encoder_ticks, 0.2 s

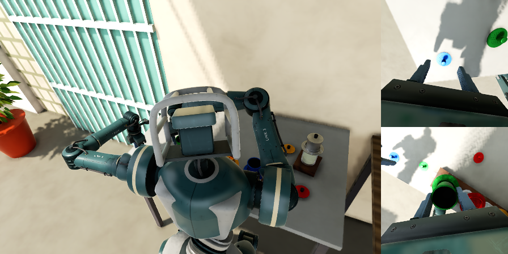R joints 119 -16 -95 86 -69 76 64, 311 192 196, 14 10 -99, 58 -82 0, 57. L joints 109 93 -116 114 -95 88 -11, 326 460 54, -6 4 -100, -53 -85 0, 66. Torso joints 327. Base. Camera -374 -168 964, 68 30 -67, 30 -95 -13
3407,1866,968,3024,1260,2910,2781,57,3290,3106,727,3341,972,3053,1921,66,327,0,0,2048

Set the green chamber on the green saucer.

3403,1865,964,3023,1258,2907,2780,51,3286,3103,723,3337,969,3049,1923,26,327,0,0,2048
